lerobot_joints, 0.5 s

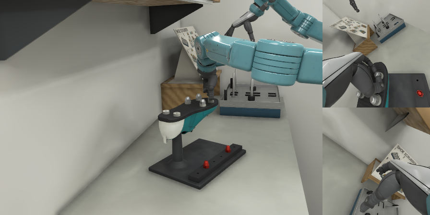R joints 118 42 -72 99 78 -98 55, 533 -196 353, 0 0 -100, 100 0 0, 96, tips 15 -12 123, 21 106 124, 4 106 125. L joints 113 48 -97 94 112 -58 -21, 541 168 197, 0 0 -100, -45 89 0, 7, tips 19 -31 107, 18 -61 108, 7 -44 63. Torso joints 275. Base. Camera 197 1125 470, 47 -84 -28, -88 -48 -5
{"right_j1.pos": 118.0, "right_j2.pos": 41.6, "right_j3.pos": -71.9, "right_j4.pos": 99.2, "right_j5.pos": 77.9, "right_j6.pos": -98.0, "right_j7.pos": 54.8, "right_grip.pos": 100, "right_thumb_x.pos": 15.0, "right_thumb_y.pos": -12.0, "right_thumb_z.pos": 123.1, "right_index_x.pos": 21.2, "right_index_y.pos": 105.6, "right_index_z.pos": 124.3, "right_middle_x.pos": 4.0, "right_middle_y.pos": 106.3, "right_middle_z.pos": 125.3, "left_j1.pos": 112.5, "left_j2.pos": 48.1, "left_j3.pos": -96.6, "left_j4.pos": 93.9, "left_j5.pos": 111.9, "left_j6.pos": -58.0, "left_j7.pos": -21.1, "left_grip.pos": 7, "left_thumb_x.pos": 18.9, "left_thumb_y.pos": -30.8, "left_thumb_z.pos": 106.7, "left_index_x.pos": 18.3, "left_index_y.pos": -60.9, "left_index_z.pos": 107.7, "left_middle_x.pos": 6.6, "left_middle_y.pos": -44.5, "left_middle_z.pos": 62.7, "t1.pos": 275.1, "forward.pos": 0.0, "left.pos": 0.0, "turn_left.pos": 0.0}

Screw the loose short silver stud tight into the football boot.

{"right_j1.pos": 118.3, "right_j2.pos": 41.5, "right_j3.pos": -71.8, "right_j4.pos": 99.1, "right_j5.pos": 78.0, "right_j6.pos": -98.2, "right_j7.pos": 54.7, "right_grip.pos": 100, "right_thumb_x.pos": 15.0, "right_thumb_y.pos": -12.0, "right_thumb_z.pos": 123.1, "right_index_x.pos": 21.2, "right_index_y.pos": 105.6, "right_index_z.pos": 124.3, "right_middle_x.pos": 4.0, "right_middle_y.pos": 106.3, "right_middle_z.pos": 125.3, "left_j1.pos": 121.4, "left_j2.pos": 46.7, "left_j3.pos": -104.3, "left_j4.pos": 111.5, "left_j5.pos": 74.6, "left_j6.pos": -64.4, "left_j7.pos": 57.6, "left_grip.pos": 16, "left_thumb_x.pos": 17.6, "left_thumb_y.pos": -25.1, "left_thumb_z.pos": 106.6, "left_index_x.pos": 17.1, "left_index_y.pos": -68.3, "left_index_z.pos": 107.7, "left_middle_x.pos": 6.6, "left_middle_y.pos": -43.5, "left_middle_z.pos": 68.7, "t1.pos": 273.7, "forward.pos": 0.1, "left.pos": 0.0, "turn_left.pos": 0.0}
